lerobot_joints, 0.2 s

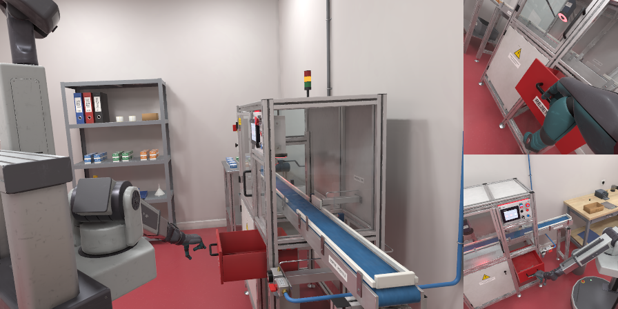R joints -35 60 113 -71 -40 102, 640 270 719, 32 -3 -95, 91 -27 32, 47, tips 15 2 122, 15 92 122, 6 36 87, -9 32 78, -18 32 70. Torso joints 671. Camera -377 -820 1397, 77 63 -13, 63 -78 -5
{"j1.pos": -34.5, "j2.pos": 59.8, "j3.pos": 112.6, "j4.pos": -71.1, "j5.pos": -40.0, "j6.pos": 101.8, "grip.pos": 50, "thumb_x.pos": 15.2, "thumb_y.pos": 2.5, "thumb_z.pos": 122.2, "index_x.pos": 14.9, "index_y.pos": 92.3, "index_z.pos": 121.6, "middle_x.pos": 6.5, "middle_y.pos": 36.0, "middle_z.pos": 86.5, "ring_x.pos": -8.5, "ring_y.pos": 31.8, "ring_z.pos": 78.1, "little_x.pos": -18.3, "little_y.pos": 32.3, "little_z.pos": 70.3, "t1.pos": 671.4}

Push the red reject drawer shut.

{"j1.pos": -33.9, "j2.pos": 58.0, "j3.pos": 126.0, "j4.pos": -73.2, "j5.pos": -39.0, "j6.pos": 103.0, "grip.pos": 50, "thumb_x.pos": 15.8, "thumb_y.pos": 2.5, "thumb_z.pos": 122.0, "index_x.pos": 14.9, "index_y.pos": 92.0, "index_z.pos": 121.7, "middle_x.pos": 6.3, "middle_y.pos": 36.0, "middle_z.pos": 86.6, "ring_x.pos": -8.5, "ring_y.pos": 31.5, "ring_z.pos": 77.1, "little_x.pos": -17.4, "little_y.pos": 31.9, "little_z.pos": 70.2, "t1.pos": 671.5}
